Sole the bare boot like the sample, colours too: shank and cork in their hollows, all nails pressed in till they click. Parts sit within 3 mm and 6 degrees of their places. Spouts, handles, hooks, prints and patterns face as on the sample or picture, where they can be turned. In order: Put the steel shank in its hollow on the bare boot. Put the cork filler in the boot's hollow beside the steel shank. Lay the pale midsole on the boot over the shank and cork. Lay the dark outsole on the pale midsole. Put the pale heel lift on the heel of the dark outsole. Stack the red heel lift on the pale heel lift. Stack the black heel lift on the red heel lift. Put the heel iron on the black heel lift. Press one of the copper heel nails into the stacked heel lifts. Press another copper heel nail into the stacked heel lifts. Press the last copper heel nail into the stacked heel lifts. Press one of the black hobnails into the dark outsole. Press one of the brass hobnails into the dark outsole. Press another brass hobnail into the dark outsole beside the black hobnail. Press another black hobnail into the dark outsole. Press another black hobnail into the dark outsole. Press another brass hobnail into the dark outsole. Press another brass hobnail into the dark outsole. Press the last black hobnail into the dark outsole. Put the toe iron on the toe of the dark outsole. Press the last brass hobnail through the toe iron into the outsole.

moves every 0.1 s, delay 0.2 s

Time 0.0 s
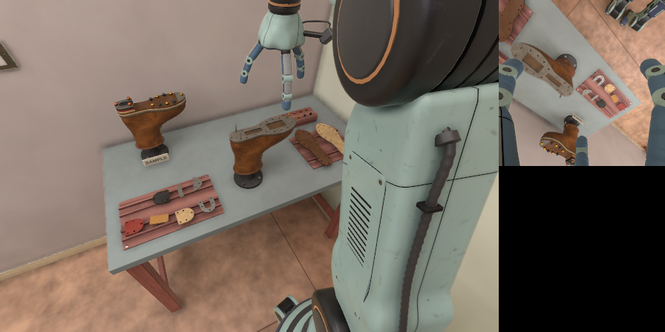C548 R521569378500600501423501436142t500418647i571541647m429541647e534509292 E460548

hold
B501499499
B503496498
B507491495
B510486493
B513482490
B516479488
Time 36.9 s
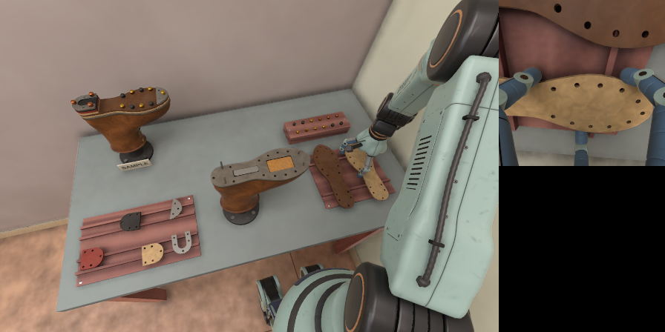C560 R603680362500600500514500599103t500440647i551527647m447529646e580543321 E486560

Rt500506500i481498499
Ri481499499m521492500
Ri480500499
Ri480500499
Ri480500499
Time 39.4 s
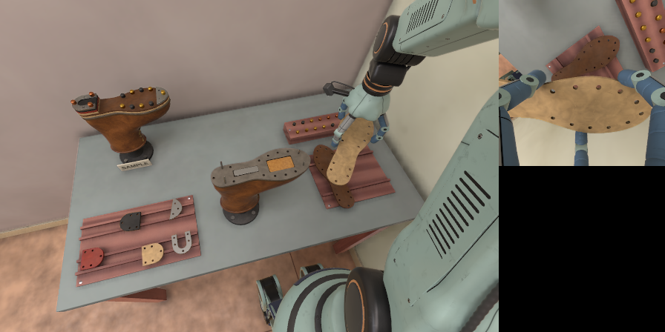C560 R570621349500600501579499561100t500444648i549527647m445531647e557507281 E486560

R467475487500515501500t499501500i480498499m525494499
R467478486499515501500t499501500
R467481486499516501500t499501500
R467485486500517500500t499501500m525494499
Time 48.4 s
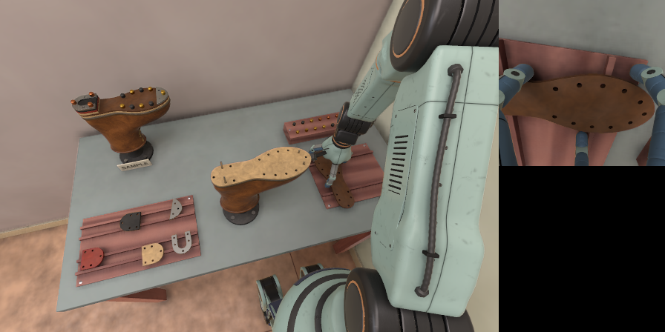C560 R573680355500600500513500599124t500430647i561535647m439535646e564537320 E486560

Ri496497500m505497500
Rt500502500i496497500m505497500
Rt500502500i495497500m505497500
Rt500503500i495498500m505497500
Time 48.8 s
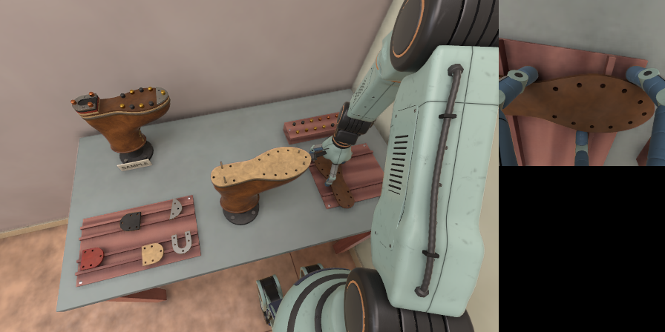C560 R573679355500600500513500599112t500435647i556532647m445531646e564537320 E486560

Rt500504500i499500500m501500500
Rt500504500
Rt500501501i495498501m505498501
Rt500506501i487493501m513493501
Rt500511501i480490500m520488500
Rt500513500i479490499m522488499
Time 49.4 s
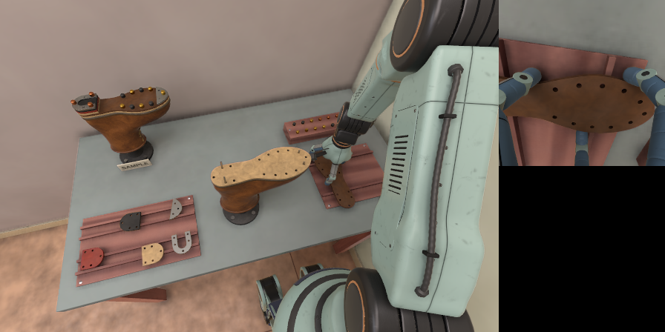C560 R573679355500600500513500599107t500438647i553530647m447531646e564537320 E486560

Ri480494499m523489499
Ri481497499m522491499
Ri480498499
hold
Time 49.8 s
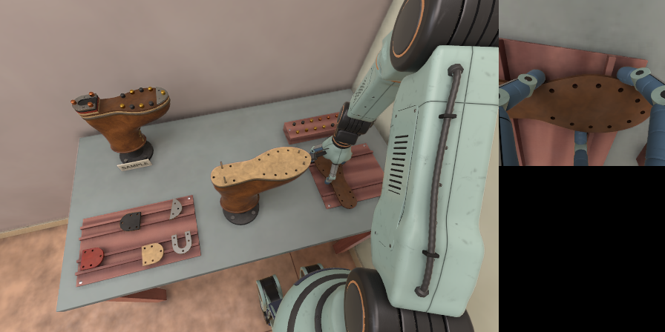C560 R573679355500600500513500599100t500444647i551525647m447529646e564537320 E486560

R500499500i479499499
R500495500
R500489500500501500500t500507500i479499499
R500483500500503500500
R499478499500506500500i479499499
R499471499500510500500m524491499
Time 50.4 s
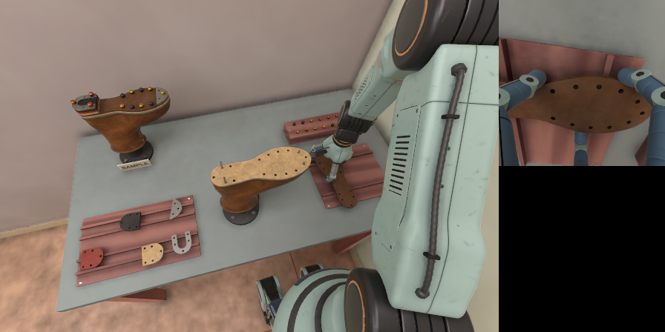C560 R573677355500600500514500599100t500444647i550527647m446529646e563536319 E486560

R499463499499513500500
R499459500499515500500
R498458499500515500500t500505499i479499498
R497458498500515500500
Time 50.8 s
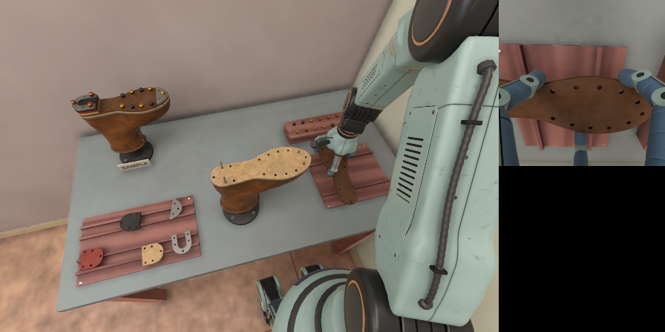C560 R573665355500600500528500596100t500445647i549527647m445529646e562527311 E486560

R496458498500515500500t499505500m525492499
R496459498499515500500
R495461497499515500500
R494461497500516500500t499504500
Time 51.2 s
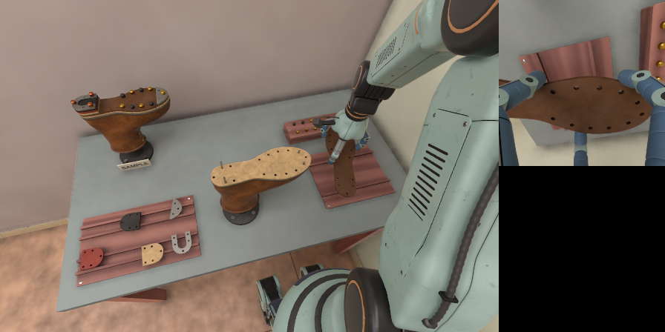C560 R572646354500600501549499587100t500445647i549528647m445530646e559517299 E486560

R492460497500516500500t499504500
R491462496499516500500t499504500m525492499
R490463495499516500500t499504500
R487465494500516500500t499504500m526493499
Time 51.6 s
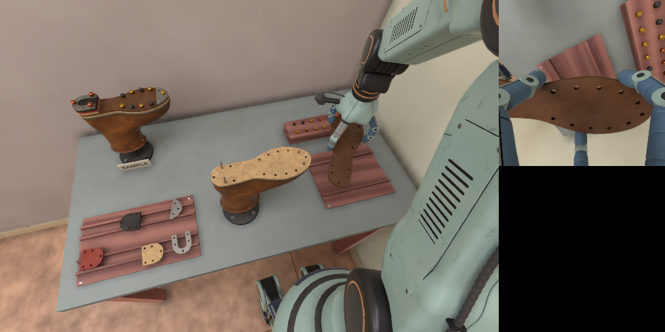C560 R569628353500600501569499573100t500445647i549528647m445530646e557510287 E486560

R485467492500516500500t499504500i480498499
R482470490499516501500t499504500
R478473489499516501500t499504500
R474479487500515500500t499504500
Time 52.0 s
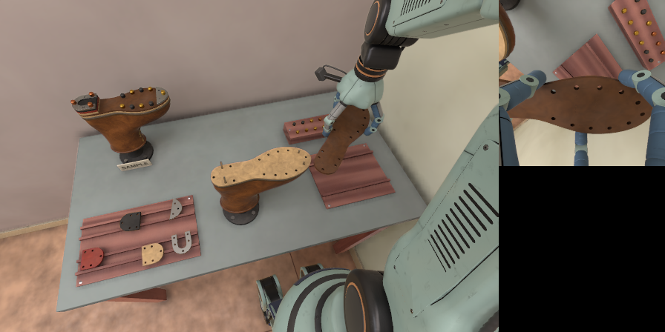C560 R564613350501600501584499554100t500445647i549528647m446530646e554505276 E486560

R469484484500515500500t499503500
R465490482499515500500t499503500m526493499
R463496481499515500500t499503500
R463501482500516501500t499503500
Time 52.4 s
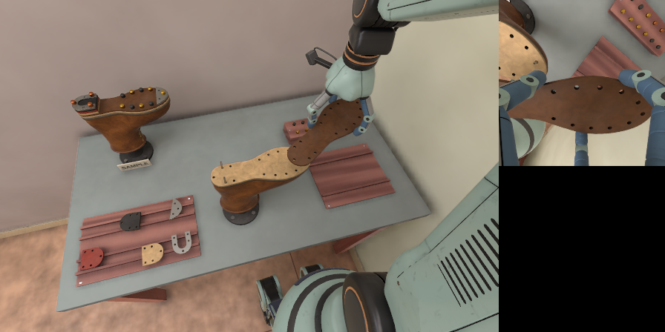C560 R552603344500600501595499532100t500445647i550528647m446531646e552502265 E486560

R464504482500516501500t499503500
R466508483499516501500t499503500
R467513483499516501500t499503500
R470517486500514501500t499503500
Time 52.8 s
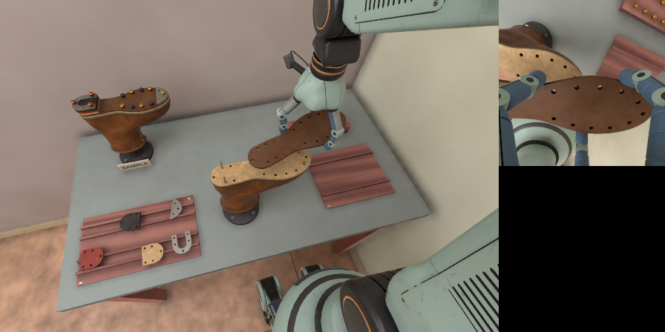C560 R536603336501600501600499509101t500445647i550528647m446531646e552501260 E486560

R476518488500512500500t499503500
R484514491499509500500t499503500m526493499
R490510495500506501500t499503500
R495505497500503501500t499503500
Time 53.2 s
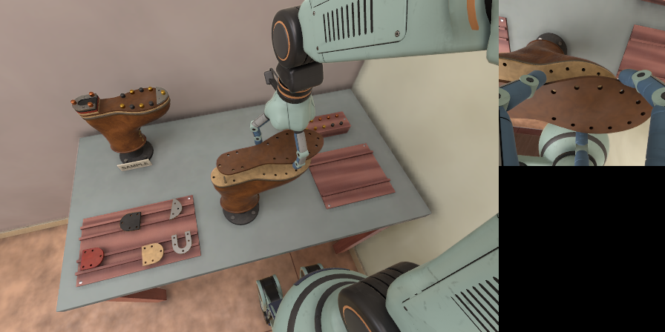C560 R523610330501600501599499488100t500445647i550528647m446531646e551501261 E486560

Rt499503500
R500500500t499503500
Rt499503500
Rt499503500
